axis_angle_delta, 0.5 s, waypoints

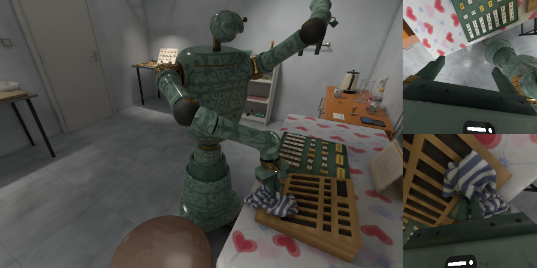R 566 4 830, 21 16 -96, -6 -98 -18, 8. L 165 504 1253, 0 0 -100, 0 -100 0, 110. Base. Camera 938 -457 1369, -80 35 -48, 41 91 -1

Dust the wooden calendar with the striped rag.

right position: 0.1 0.0 -0.9; rotation: -0.83 -0.10 0.55 0.9; gripper: 0.5
base: 0.0 0.0 0.0
